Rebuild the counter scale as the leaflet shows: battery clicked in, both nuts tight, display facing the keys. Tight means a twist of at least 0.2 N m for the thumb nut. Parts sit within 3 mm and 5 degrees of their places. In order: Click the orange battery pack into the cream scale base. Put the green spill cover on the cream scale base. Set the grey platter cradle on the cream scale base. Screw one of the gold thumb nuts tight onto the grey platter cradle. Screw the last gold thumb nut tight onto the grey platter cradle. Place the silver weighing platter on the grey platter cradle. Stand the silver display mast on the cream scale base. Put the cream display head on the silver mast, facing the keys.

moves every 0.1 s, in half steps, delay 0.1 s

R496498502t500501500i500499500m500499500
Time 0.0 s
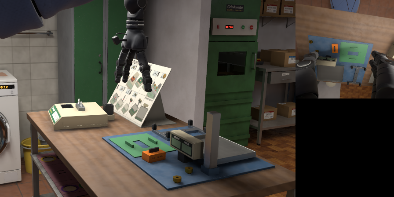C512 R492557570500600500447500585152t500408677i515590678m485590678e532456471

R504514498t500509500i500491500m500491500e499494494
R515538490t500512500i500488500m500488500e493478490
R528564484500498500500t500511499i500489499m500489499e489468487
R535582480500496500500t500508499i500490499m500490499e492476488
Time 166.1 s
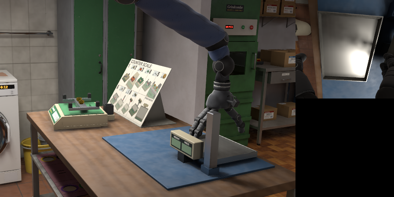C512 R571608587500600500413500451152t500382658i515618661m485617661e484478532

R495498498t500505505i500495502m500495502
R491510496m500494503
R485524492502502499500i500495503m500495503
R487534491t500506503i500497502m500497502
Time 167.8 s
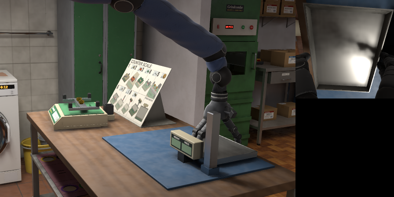C512 R569618585501600500413501451152t500392666i515606668m485606668e483484531

Rt500506504i500494504m500495504
Rt500505504i500499501m500497502
Rt500502501i500497502m500496502
Rt500511505i500489505m500489505
Rt500520508i500481507m500482507
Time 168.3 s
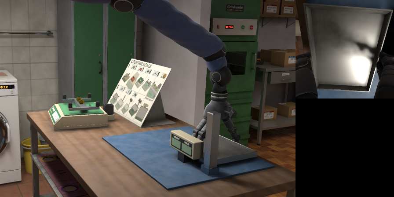C512 R569618585501600500413501451152t500397670i515603670m485603670e483484531

R496492500t500523509i500479508m500480508
R494468501t500523509
R492436502i500482508
R482404504
R467388510500502500500
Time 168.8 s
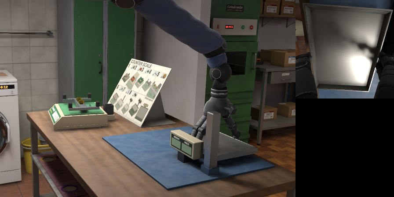C512 R569613586501600500413501451152t500398670i515601671m485601671e484480528

R450392516
R436406525501502502500
R420428533499504503500e501456475
R409444536e499464480
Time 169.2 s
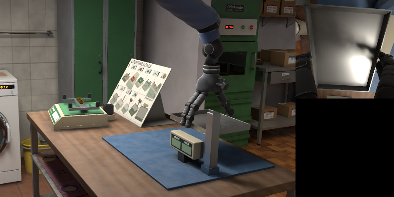C512 R558590590502600501412502453152t500398670i515602671m485601671e485462513

R400464541499502503500e499480485
R396474543499502503500e499488489
R393486542499502503500e500498500
R393492542499502503500e500502504
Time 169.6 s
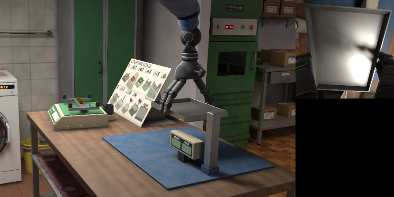C512 R540584597502600501411502455152t500398670i515602671m485601671e485458509

R393494544501502502500e501508511
R394494548501502502500e501508515
R397494549501502502500e501508524
R398496551499502503500e501512533
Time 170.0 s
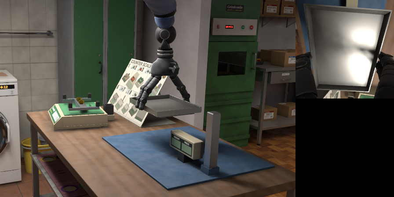C512 R515583607502600501410502457152t500398670i515602671m485601671e485458510

R400492554499504503500e501506538
R401494556e500506545
R402494560501502502500e499508547
R403496561e496510560
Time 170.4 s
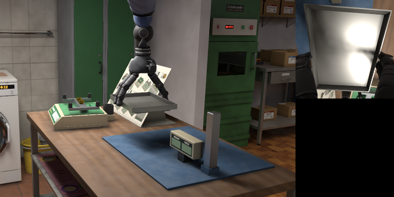C512 R495583619501600500409501459152t500398670i515602671m485601671e485458519

R407494564500502500500e496510560
R408494566500502500500e494512565
R411494569499502503500e491504576
R413494572501502502500e484476589
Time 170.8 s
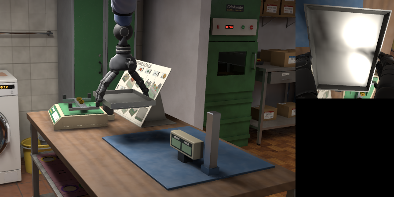C512 R475583632501600500408501461152t500398670i515602671m485601671e484459534

R414494574500502500500e479474593
R416494573500502500500e481498583
R419492576500502500500e477510585
R420494578500502500500e474510587
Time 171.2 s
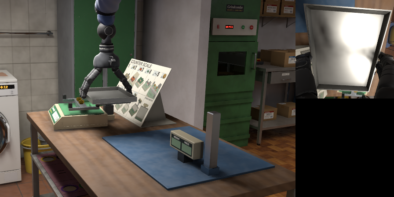C512 R457583648501600500407501463152t500398670i515602671m485601671e479456553

R418500577500502500500e470516588
R420494578503502501500e467514586
R420498578501502502500e464516585
R423502574500502500500e461516584
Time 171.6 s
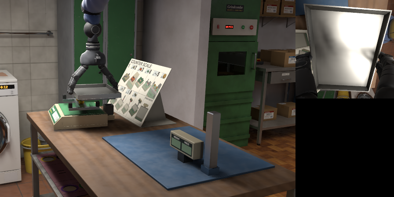C512 R443583663501600500407501464152t500398670i515602671m485601671e474458567

R433504567502502499500e456488582
R445506552e459482570
R465504533e474494542
R479504517e487508522
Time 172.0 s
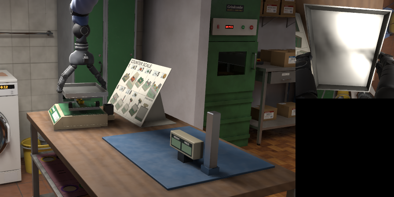C512 R428586678501600500406501465152t500398670i515602671m485601671e464457586

R492502506e494506510
R495500503e499506503
hold
hold
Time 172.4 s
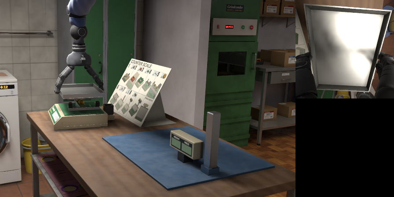C512 R426587679501600500406501465152t500398670i515602671m485601671e464458587

hold
hold
hold
hold
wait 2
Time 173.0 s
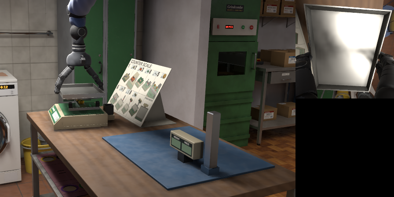C512 R426587679501600501406501465152t500398670i515602671m485601671e464458587

R498496501
hold
R497496499
R497496499499502498500
hold
R496496502500500500500
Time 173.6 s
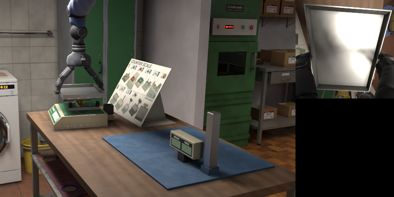C512 R427587679501600500406501466152t500398670i515602671m485601671e464458587

R499498503
R500502504498500501500
R498504505
R496506502
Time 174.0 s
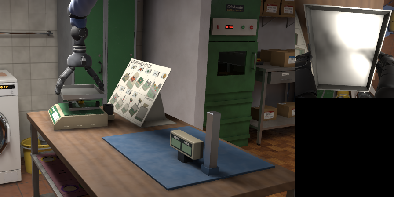C512 R427589680501600499406500466152t500398670i515602671m485601671e463459588

R497504499
R497504499
R497504499
R496506500
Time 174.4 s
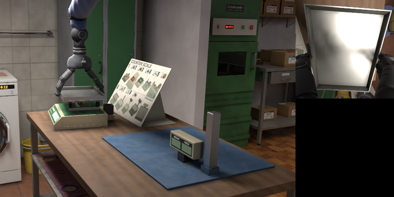C512 R427590680501600499406500466152t500398670i515602671m485601671e463460588

R496506502
R496506502
R498506501
R497506499
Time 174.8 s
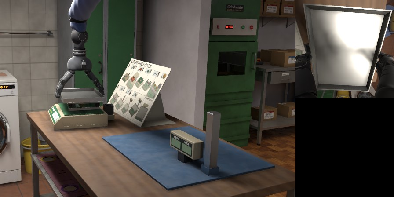C512 R427593680501600499406501466152t500398670i515601671m485601671e463462589

R496494502
hold
R496494500
hold
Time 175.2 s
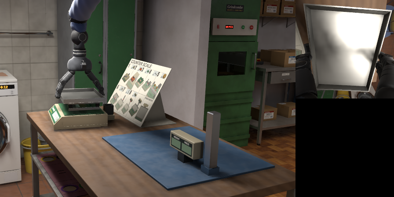C512 R427593680501600499406500466152t500398670i515601671m485601671e463462589

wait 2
R497498499t500517508i500487506m500487506
Rt500506503i500496502m500496502
Rt500499499i500501499m500501499
R496496502t500498498i500502498m500502498
R496490502t500497498i500503498m500503498
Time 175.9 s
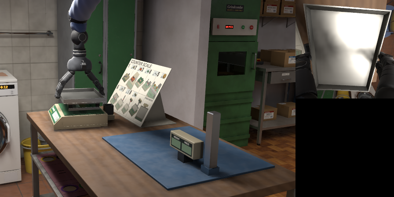C512 R427593680501600499406500466152t500395668i515603670m485602670e463462589

R498484501t500496497i500504497m500504497
R497476499t500494495i500507494m500507495
R497468499t500495496i500506495
R496460502m500504497
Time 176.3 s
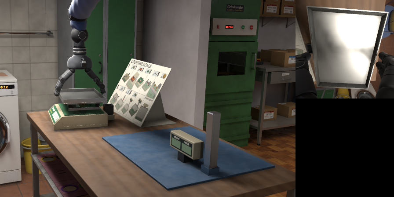C512 R427590680501600500406501466152t500391665i515607667m485607667e463460588

R496456502t500498499
R496464502m500502499
R496476500
R496486502i500501500
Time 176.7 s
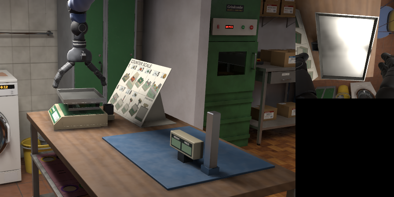C512 R427582680501600500406501466152t500388662i515610664m485611664e464455587

hold
R498498501
hold
R500498496t500504503i500496503m500496503
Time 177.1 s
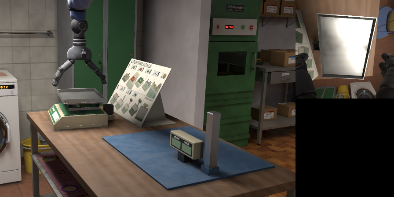C512 R427581680501600499406501466152t500387662i515612664m485612664e464454587

R516494479t500512509i500489509m500488509
R537490457i500487509m500487509e526488454
R555488435500498500500t500511508i500487509m500487509e536486433
R566488422t500511507i500486507m500488507e540488420
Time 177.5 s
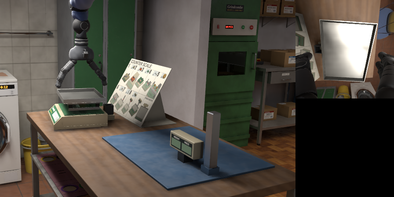C512 R431580676501600500406501466152t500397670i515603671m485603671e466453582

R571488418500498500500t500511505i500488505m500488505e540486413
R571488418t500511503i500488503m500488503
R570486421500498500500i500488501m500489501
R570486421i500488500m500488500
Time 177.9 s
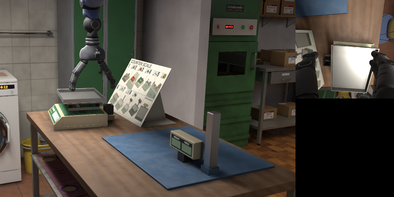C512 R448577656501600500407501464150t500412677i515585678m485585678e477449558

R570486421497498499500t500503500i500489500m500488500e524486414
R569486419497498499500t500510500i500489500m500488500e519484417
R569486419499498498500t500510500i500489500m500488500e517486413
R571486418500498500500t500510499i500489500m500488500e515490412
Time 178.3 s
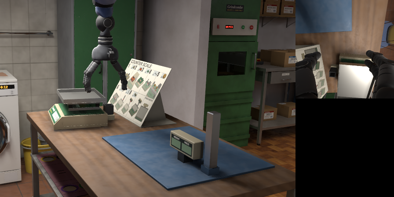C512 R464575639501600500407501463127t500421677i515570678m485570678e481445538

R571486418498498501500t500508499i500489500m500488500e511488414
R572486420498498501500t500508500i500489500m500488500
R570484421499498498500t500509500i500488500m500488500
R569486419499498498500t500510500i500488500m500488500
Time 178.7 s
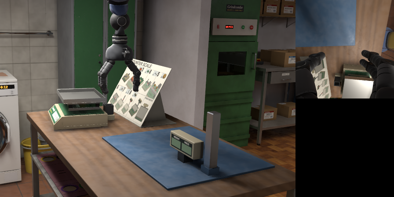C512 R480572621501600500408501461101t500431677i515556678m485555678e483443519

R569486419499498498500t500511500i500488500m500488500e500494424
R570484421t500510500i500488500m500488500e497492428
R570484421500498500500t500510500i500488500m500488500e495490427
R571486418t500510500i500495500m500495500
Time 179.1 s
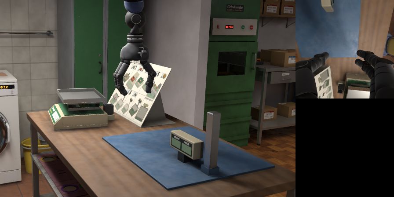C512 R496570604501600500408501460074t500444677i515541678m485540678e482441502

R571484418499498498500t500512500i500495500m500495500
R569484419499496498500t500512500i500496500
R570484421t500512500
R570484421t500502499i500496499m500496499e490498449
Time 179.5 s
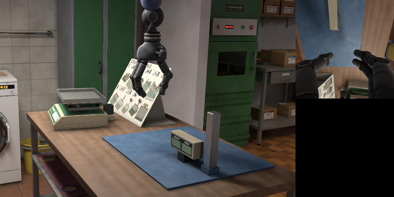C512 R510568588501600500409501458055t500457677i515535678m485534678e481440491

R570484421499498498500t500509498i500491498m500491498e489492456
R570484421t500503500i500498500m500499500
R571486418499498498500t500510498i500495499m500496499
R571484418499498498500t500500501i500504501m500504501
